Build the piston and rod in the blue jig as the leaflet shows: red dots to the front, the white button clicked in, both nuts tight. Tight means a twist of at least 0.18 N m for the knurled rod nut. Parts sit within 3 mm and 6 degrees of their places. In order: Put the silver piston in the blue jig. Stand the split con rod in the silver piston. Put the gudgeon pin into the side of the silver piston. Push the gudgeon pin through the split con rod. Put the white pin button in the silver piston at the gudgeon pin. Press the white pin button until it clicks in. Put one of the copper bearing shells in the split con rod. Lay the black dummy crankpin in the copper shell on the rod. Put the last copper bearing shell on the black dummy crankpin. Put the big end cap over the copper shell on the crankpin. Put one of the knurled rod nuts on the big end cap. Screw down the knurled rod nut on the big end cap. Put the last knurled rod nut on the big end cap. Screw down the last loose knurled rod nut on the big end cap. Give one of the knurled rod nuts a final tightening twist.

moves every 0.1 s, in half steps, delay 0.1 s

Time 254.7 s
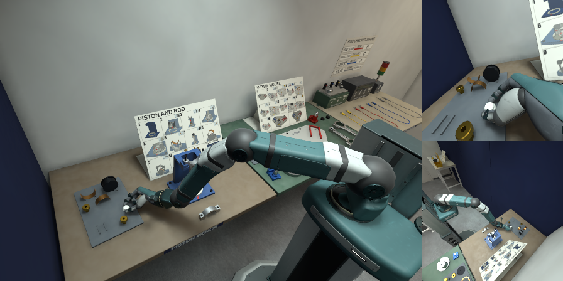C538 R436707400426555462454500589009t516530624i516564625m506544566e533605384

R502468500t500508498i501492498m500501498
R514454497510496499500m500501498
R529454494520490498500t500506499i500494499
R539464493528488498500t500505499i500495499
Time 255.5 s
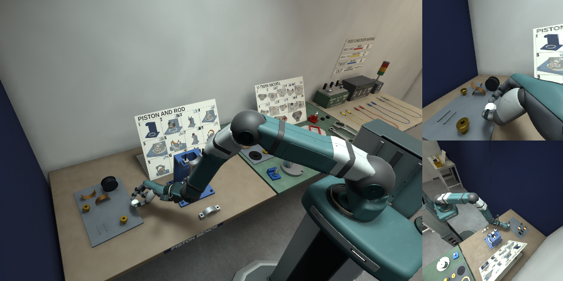C538 R448695399432567471443476579008t515531624i515563625m506545564e535588384

R535490491536486497500
R531492490536486497500t501510497i502490497
R529492490536486497500
R527492488535486495500t501507499i501494499
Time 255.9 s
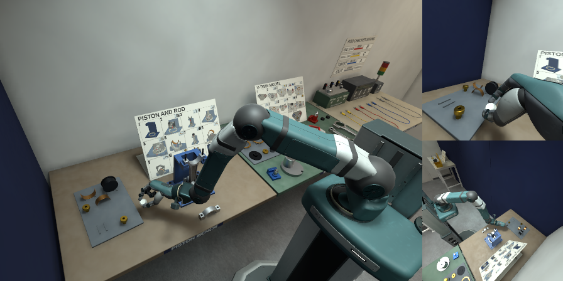C538 R455694397436575483435458564008t515531624i516562625m506545563e535584383

R527494490537486495500t501504499i500497499m500500501
R525494490536486497500i500496499m500500502
R523496492536486497500m500499503
R521496492536488497500t500504499
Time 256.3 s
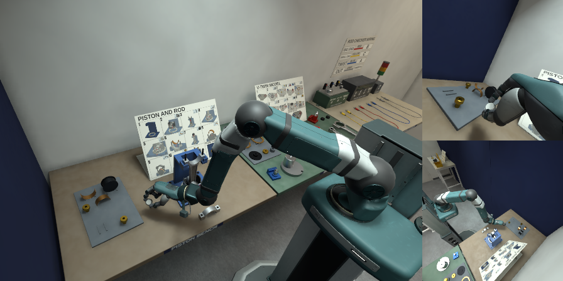C538 R461692396439579498428446543008t516531624i515563625m506545564e536581383

R521496492536488497500
R519498491536488497500
R519500491537488495500
R517500491537488495500
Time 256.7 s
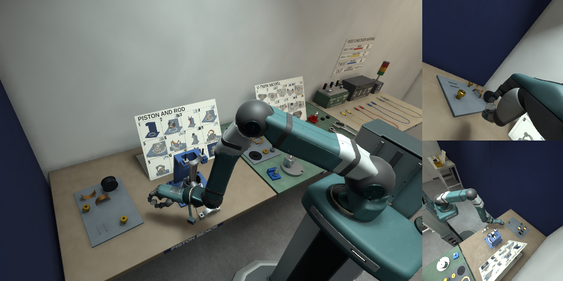C538 R465692395441579514423439521008t515531624i515563625m506544565e536581381

R517500491536488497500
R517502491536488497500
R517502491536488497500
R517504489536488497500
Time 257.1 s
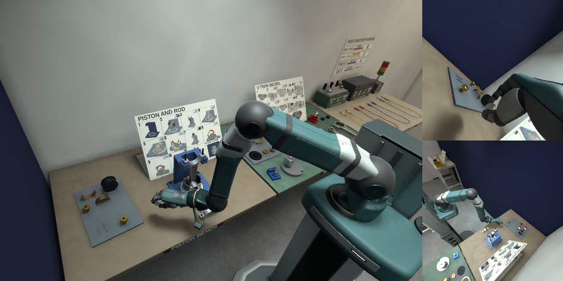C538 R469692394441575530421439497008t515531624i515563625m506544565e535581380

R517504491537488495500
R519506491537490495500
R519506491536490497500
R519508491536490497500
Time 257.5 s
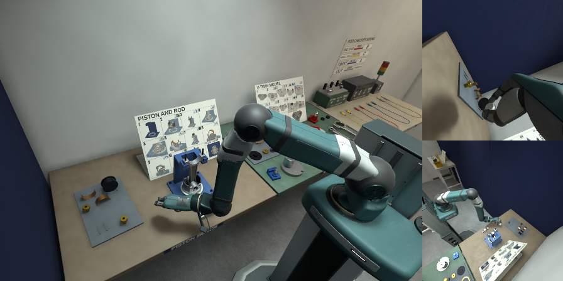C538 R473693393440567544420445475008t515531624i515563625m506544565e534583379

R519508491536490497500
R521510490537490495500
R523510490539490495500
R525512490538490497500
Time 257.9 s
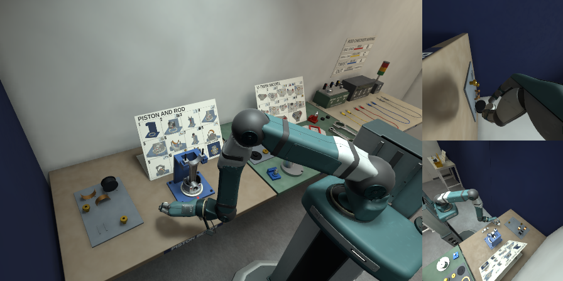C538 R477694391438555557421457455008t515531624i515563625m506544565e533586377

R525512490538490497500
R527514490537490495500
R529516490537492495500
R535520489539492495500
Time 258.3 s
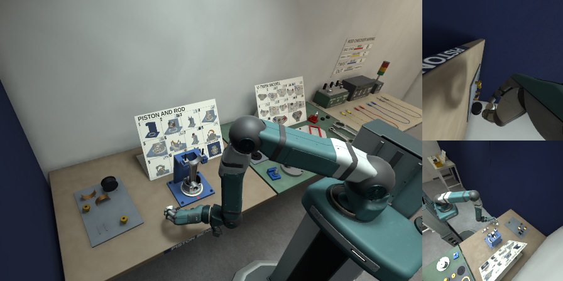C538 R482696390435539565424475440008t515531624i515563625m506544565e532591375

R535520489539492495500
R537522489535492495500
R535526491530494496500
R525536494520496498500
